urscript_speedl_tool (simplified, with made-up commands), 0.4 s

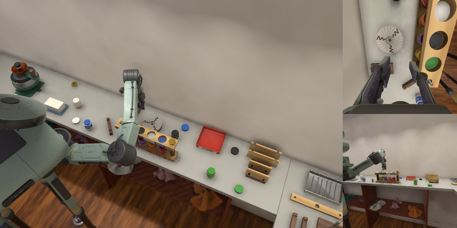R -187 1231 962, 3 100 -1, -40 0 -92, 44. Base. Camera 1405, -1 80 60, 100 1 0

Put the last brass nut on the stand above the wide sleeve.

speedl(in_tool([-0.176, -0.052, 0.021, 0.02, 0.02, -0.69]), a=5)
rq_move(147)
set_base([0.000, 0.000, 0.000])
